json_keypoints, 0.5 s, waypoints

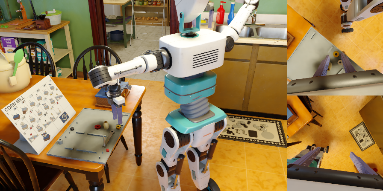R 364 -355 1215, 0 0 -100, 0 -100 0, 128. L 207 390 832, 0 0 -100, -100 -7 0, 48. Base. Camera -1022 916 1732, 76 -43 -49, -51 -86 -3
{"right": {"points": [363.9, -355.1, 1335.2, 364.0, -281.0, 1215.3, 363.9, -429.0, 1215.2]}, "left": {"points": [206.3, 389.7, 951.6, 173.1, 387.2, 831.5, 240.5, 392.0, 831.8]}, "base": [0.0, 0.0, 0.000]}

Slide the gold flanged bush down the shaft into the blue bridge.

{"right": {"points": [364.1, -355.1, 1335.1, 364.3, -281.1, 1215.1, 364.1, -429.1, 1215.1]}, "left": {"points": [199.9, 390.6, 942.5, 166.7, 387.7, 822.3, 234.0, 393.6, 822.6]}, "base": [0.2, 0.0, 0.000]}
